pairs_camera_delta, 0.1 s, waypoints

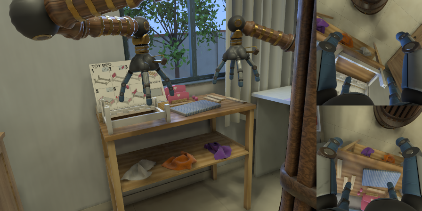R 413 -136 1142, 9 96 27, -99 5 14, 195, tips 0 -110 179, 109 0 179, 0 109 179, -109 0 179. L -49 -44 934, 9 96 27, 13 26 -96, 195, tips 0 110 179, 110 0 179, 0 -110 179, -110 0 179. Base. Camera 1144, -8 -96 -26

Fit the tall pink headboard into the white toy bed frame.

R: position x=+0 y=+0 z=+0 rotation rx=-0.1 ry=+0.3 rz=+0.2 thumb thumb_x=+0 thumb_y=+0 thumb_z=+0 index index_x=+0 index_y=+0 index_z=+0 middle middle_x=+0 middle_y=+0 middle_z=+0 ring ring_x=+0 ring_y=+0 ring_z=+0 | L: position x=+0 y=+0 z=+0 | base forward=+45 left=+19 turn_left=-0.7
